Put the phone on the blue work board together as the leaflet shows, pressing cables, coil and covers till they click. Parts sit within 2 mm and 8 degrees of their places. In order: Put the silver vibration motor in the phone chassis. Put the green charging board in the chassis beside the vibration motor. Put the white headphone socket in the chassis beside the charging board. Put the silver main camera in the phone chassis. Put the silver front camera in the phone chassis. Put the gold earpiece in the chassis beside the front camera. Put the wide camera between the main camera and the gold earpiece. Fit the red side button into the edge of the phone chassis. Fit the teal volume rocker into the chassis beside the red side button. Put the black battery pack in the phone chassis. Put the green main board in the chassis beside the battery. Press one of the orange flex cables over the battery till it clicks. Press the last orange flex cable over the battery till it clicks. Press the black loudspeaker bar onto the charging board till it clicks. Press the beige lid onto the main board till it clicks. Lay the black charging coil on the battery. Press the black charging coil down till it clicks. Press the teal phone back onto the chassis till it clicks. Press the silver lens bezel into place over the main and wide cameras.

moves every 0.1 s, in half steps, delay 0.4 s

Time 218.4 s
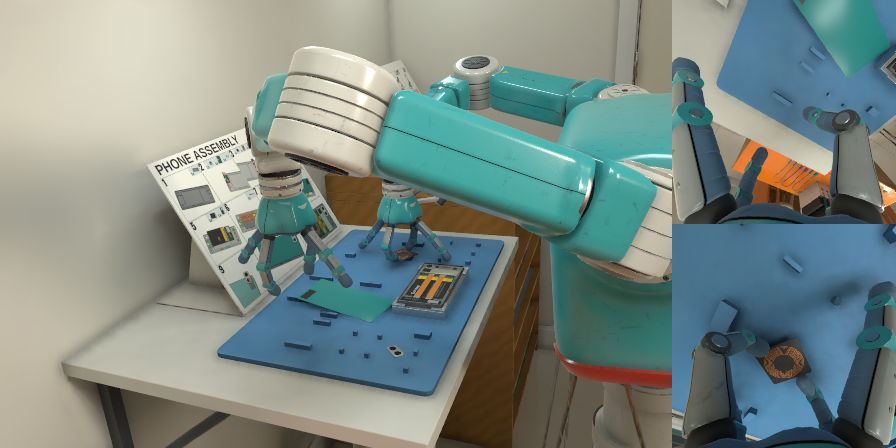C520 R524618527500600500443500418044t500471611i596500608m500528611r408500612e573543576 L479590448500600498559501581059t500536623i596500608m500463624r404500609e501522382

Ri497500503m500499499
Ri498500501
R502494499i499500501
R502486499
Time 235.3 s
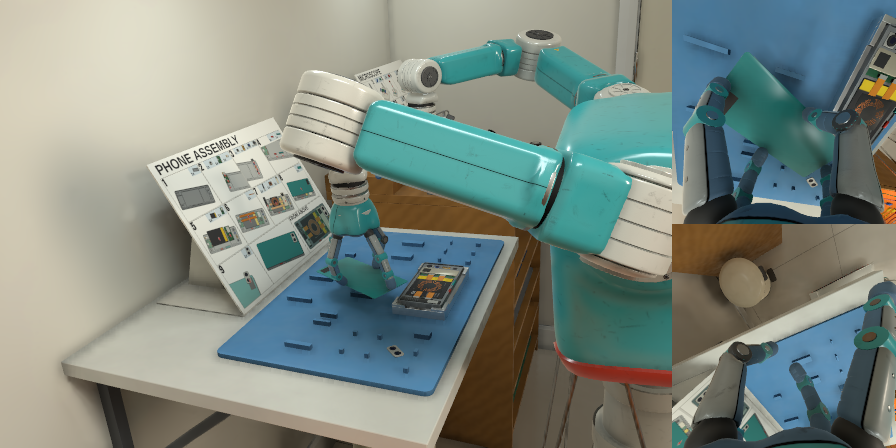C520 R542590565501600500491500400022t500482623i596500608m500518623r404500609e609534592 L505605482503600501582497557058t500535623i576500621m500464623r424500622e500529413

L557500503497558502500
L558502505497558502500
L557504503494556502500
L549504501496546501500
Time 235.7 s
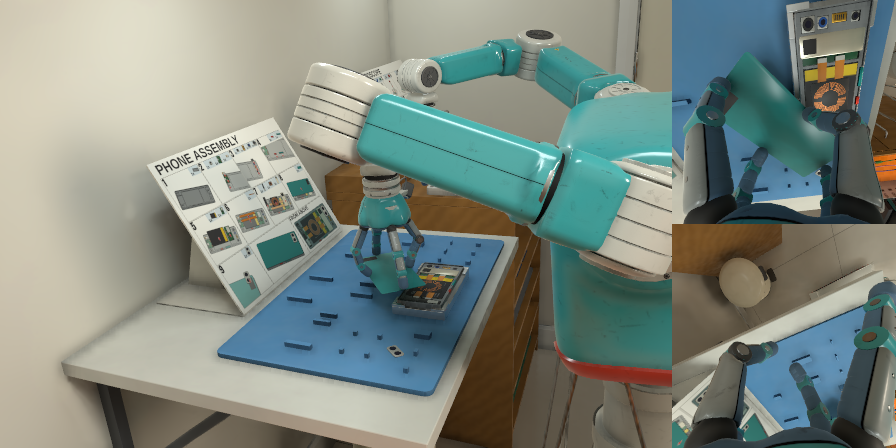C520 R542590565501600500491500400022t500482623i596500608m500518623r404500609e609533592 L518604483501600497599499511057t500535623i575500621m500464623r424500622e502528418

L539508501497538502500e513498523
L524510501498526501500
L514512500498514501500
L507512500
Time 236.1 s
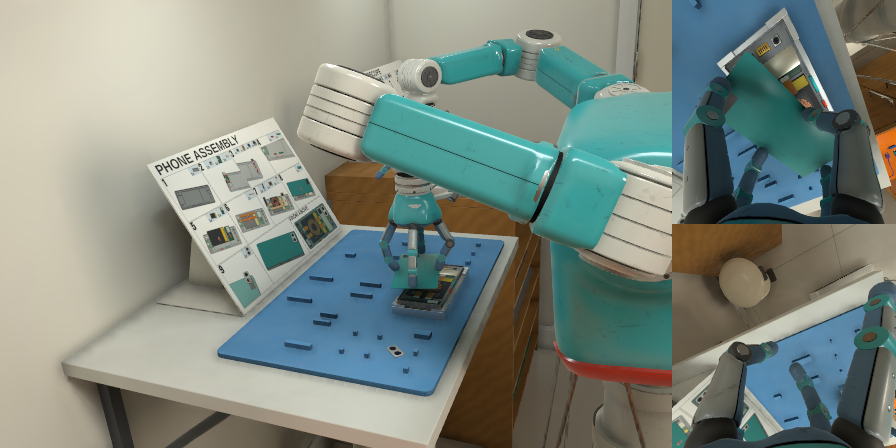C520 R542590565501600500491500400022t500482623i596500608m500518623r404500609e609533592 L528605484498600493597500474057t500535623i575500621m500464623r424500622e504529423

L504510499
L502504499
L502502499
hold
